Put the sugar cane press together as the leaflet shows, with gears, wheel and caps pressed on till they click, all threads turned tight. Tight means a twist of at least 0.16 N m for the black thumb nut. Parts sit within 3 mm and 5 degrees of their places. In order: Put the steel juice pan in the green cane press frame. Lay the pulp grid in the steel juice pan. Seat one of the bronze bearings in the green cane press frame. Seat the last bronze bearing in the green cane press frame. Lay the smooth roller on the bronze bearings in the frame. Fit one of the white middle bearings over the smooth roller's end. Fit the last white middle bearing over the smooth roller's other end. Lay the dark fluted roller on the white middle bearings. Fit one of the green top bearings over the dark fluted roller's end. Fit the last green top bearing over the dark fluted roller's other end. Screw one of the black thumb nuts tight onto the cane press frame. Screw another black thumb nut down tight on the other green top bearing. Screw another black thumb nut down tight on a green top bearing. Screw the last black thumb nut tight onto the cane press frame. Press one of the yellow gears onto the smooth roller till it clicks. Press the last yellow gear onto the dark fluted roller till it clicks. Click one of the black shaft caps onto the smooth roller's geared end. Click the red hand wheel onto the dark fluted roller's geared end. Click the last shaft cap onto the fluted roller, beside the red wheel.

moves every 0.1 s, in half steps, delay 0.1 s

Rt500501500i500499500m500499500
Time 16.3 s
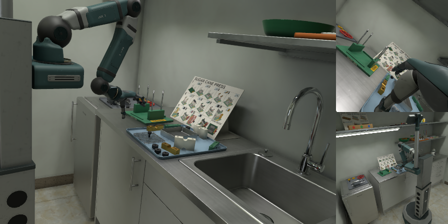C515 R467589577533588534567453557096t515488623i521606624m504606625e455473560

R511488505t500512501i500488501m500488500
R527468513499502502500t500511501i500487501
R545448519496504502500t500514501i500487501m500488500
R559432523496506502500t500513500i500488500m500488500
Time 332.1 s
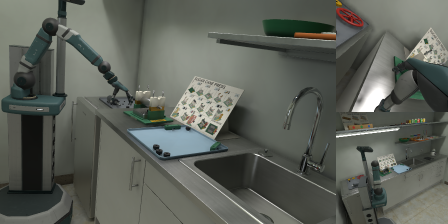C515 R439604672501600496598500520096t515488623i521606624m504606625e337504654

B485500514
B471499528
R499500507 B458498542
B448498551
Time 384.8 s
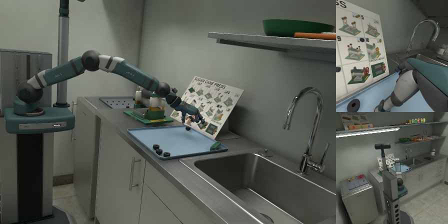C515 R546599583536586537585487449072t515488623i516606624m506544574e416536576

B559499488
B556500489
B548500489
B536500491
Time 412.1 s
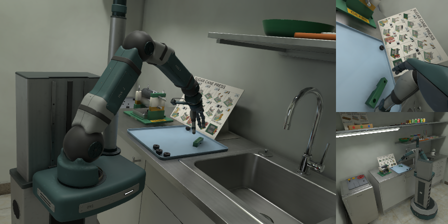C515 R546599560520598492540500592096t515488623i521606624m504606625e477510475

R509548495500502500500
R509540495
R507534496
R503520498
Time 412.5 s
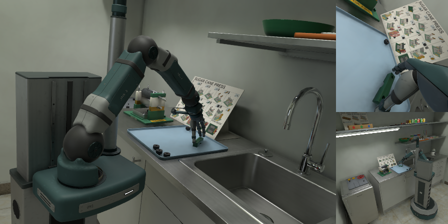C515 R548610559519598491541500591096t515488623i521606624m504606625e480513478

hold
hold
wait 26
Rt500509501i500490501m500492500
Rm500487500
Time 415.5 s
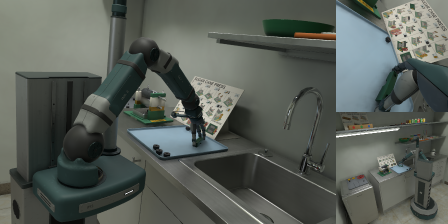C515 R549612559519598491542500591096t515488623i521606624m504606625e481514478

Rt500508501i500492501
Rt500501500i500499500m500499500
Rt500520503i500488502m500496501
Rt501537501i499477502m500490501
Rt502546498i499471501m500485500
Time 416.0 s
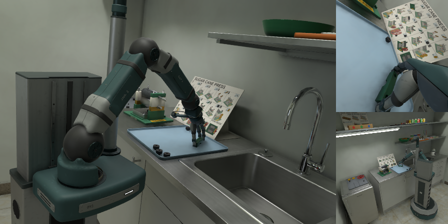C515 R549612559519598491542500591089t515494624i521598625m504598625e481514478

Rt502546497i499469500m500484499
Rt502547496i499468500m500483499
hold
Ri499467499
R502496499
R502494499
R500494500
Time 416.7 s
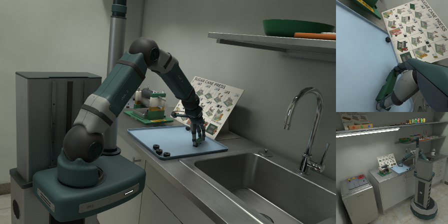C515 R549612559519598491542500591086t515497625i521598625m504598625e481514478

hold
hold
R499494498
R499480498
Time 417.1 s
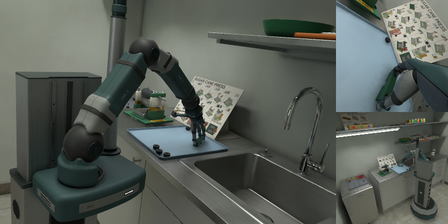C515 R549612559519598491542500591086t515497625i521598625m504598625e481514478

R498462497
R492440486
R480426472500502500500
R467420454
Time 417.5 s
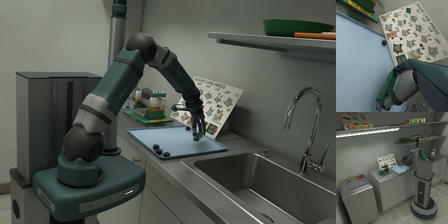C515 R548602557519598491542500591086t515497625i521598625m504598625e479511475

R457422442
R453424435
R453424435500502500500
R454426437
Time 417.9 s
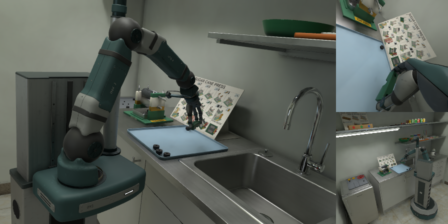C515 R538586545520598491542500591086t515497625i521598625m504598625e467502462

R456430440498502501500
R462438446
R468446456
R476460468
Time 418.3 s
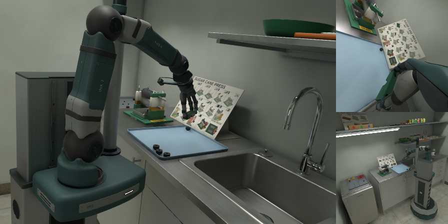C515 R530572533519598491543499590086t515497625i521598625m504598625e455497447

R483472476
R490484487
hold
hold
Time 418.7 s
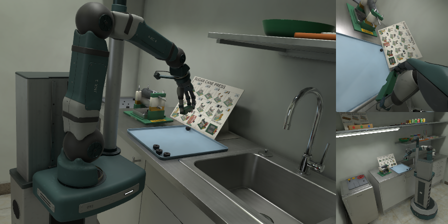C515 R526568529519598491543500590086t515497625i521598625m504598625e450496441

hold
Rt500546495
hold
hold
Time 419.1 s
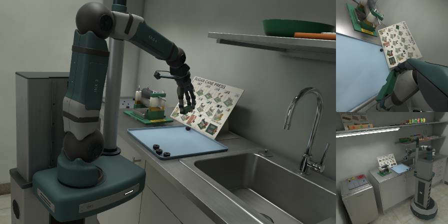C515 R526568529519598491543500590086t515497624i521597625m504598625e450496441

B499500499
Rt502544497i500469500m501484499 B495500498
B489500497
Rt503543497i500470500 B483500495
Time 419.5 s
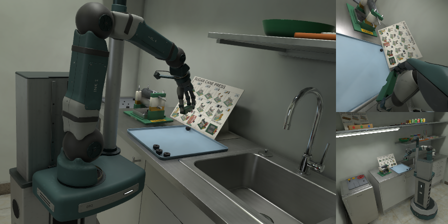C515 R526568529519598491544500590086t513497624i521597625m504598625e449496442

B478500493
B472500492
B467500490
B461500489
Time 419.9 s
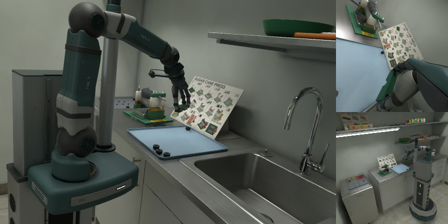C515 R520568535519598490545500589086t514497624i522597625m505598625e443496448

B456501487
Rt504542497m499485499 B452501485
B448501485
B444501485
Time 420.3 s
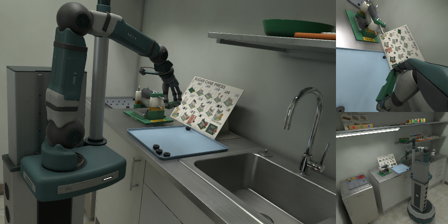C515 R510568545518598489549500587086t515497624i522597625m505598625e430496461

B440501484
Rt502542498i498471500 B436501483
B433501481
Rt502541498 B431501480
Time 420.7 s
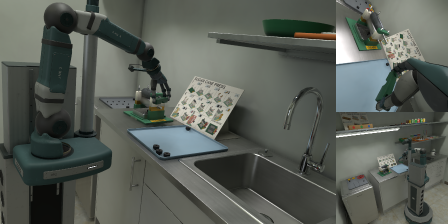C515 R497568560518598489553500585086t515497624i521597625m504598625e413496480

R500498497 B429501479
B427501479
B425502478
B426502478
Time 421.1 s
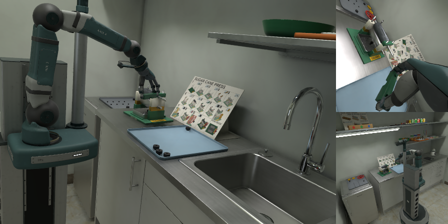C515 R482568579517598487559500581086t516497624i520597625m504598625e394496503

R501498499 B425502479
B425501480
B425501480
B427502479
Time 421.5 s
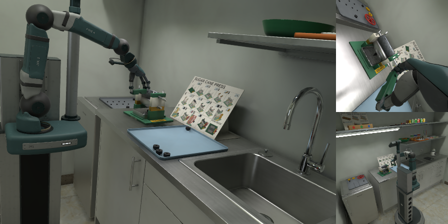C515 R468568599516598486564500577086t516497624i520597625m504598625e375496529

B428502478
Rt501541498i500472500 B430501481
B432501482
R499498502 B435501481
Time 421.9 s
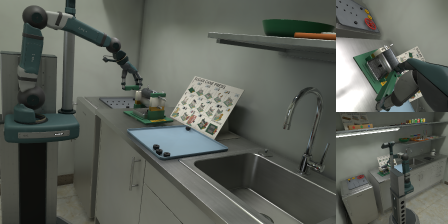C515 R457568619515598485568500573086t516497624i521597625m504598625e359496555

B439501482
B442501483
B445501484
Rt500540498 B450501486
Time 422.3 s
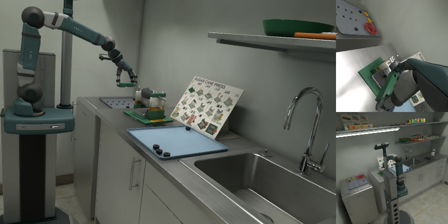C515 R447568636515598484572500569086t516497624i521597625m504598625e347496579

B455501488
B460501489
B464501491
B469500492
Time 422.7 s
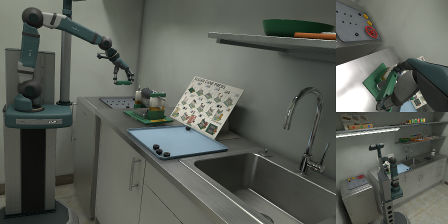C515 R441568649514598484575500566086t515497624i521597625m504598625e338496596

B475500494
B481500494
B487500495
B493500497
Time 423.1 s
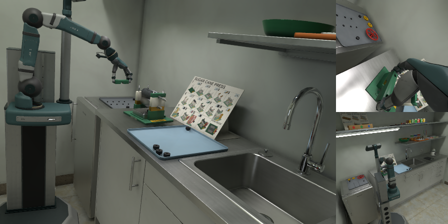C515 R438568657514598484576500565086t515497624i521597625m504598625e333496607

hold
hold
hold
hold
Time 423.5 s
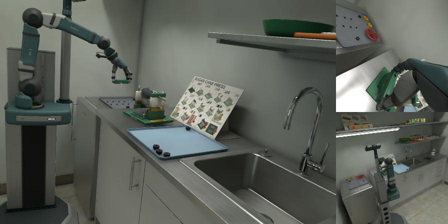C515 R438568657514598484576500565086t515497624i521597625m504598625e333496608

R521486505
R545474509500502500500
R569470513
R582472515498502499500
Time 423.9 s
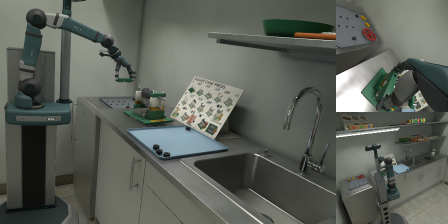C515 R444564659513598483577501564086t515497624i521597625m504598625e336497610

R586482516499502497500
R585494514499502497500
R574504509499502497500
R559510506
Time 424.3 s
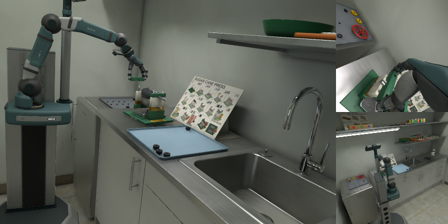C515 R463562662513597482578501563086t515497624i521597625m504598625e352500616

R542510502
R530508501501502498500
R516504501
hold
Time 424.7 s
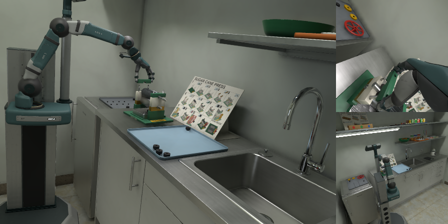C515 R471564663514597482579500562086t515497624i521597625m504598625e361503619

hold
hold
hold
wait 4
R497498501t502540499
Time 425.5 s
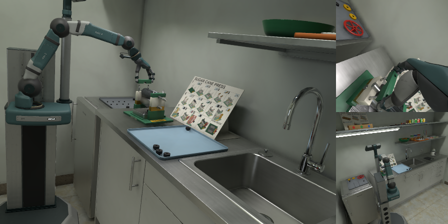C515 R471564663514597482579500562086t515497624i521597625m504598625e361504619

hold
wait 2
R500500500t502542498
R500504500i499471500
R500508500
